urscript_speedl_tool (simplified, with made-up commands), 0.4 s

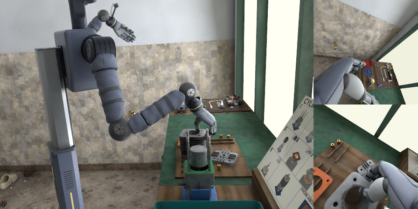R 172 454 1147, -21 96 19, 97 23 -8, 19, tips 16 30 124, 15 64 125, 3 63 125, -12 60 121, -28 60 109. L -155 21 1868, 82 55 -17, 1 -32 -95, 96, tips 15 12 123, 21 -106 124, 4 -106 125, -13 -107 122, -28 -104 102. Base. Camera 576, -2 26 97, 100 7 0

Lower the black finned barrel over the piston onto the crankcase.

right: speedl(in_tool([-0.086, -0.001, -0.162, -0.06, 0.10, 0.41]), a=5)
right: rq_move(244)
right: set_thumb([0.000, 0.000, 0.000])
right: set_index([0.001, -0.002, -0.002])
right: set_middle([0.000, 0.000, 0.000])
right: set_ring([0.000, 0.000, 0.000])
right: set_little([0.000, 0.000, 0.000])
left: speedl(in_tool([0.000, 0.000, 0.000, 0.00, 0.00, 0.00]), a=5)
left: rq_move(0)
left: set_thumb([0.000, 0.000, 0.000])
left: set_index([0.000, 0.000, 0.000])
left: set_middle([0.000, 0.000, 0.000])
left: set_ring([0.000, 0.000, 0.000])
left: set_little([0.000, 0.000, 0.000])
set_base([0.000, 0.000, 0.000])
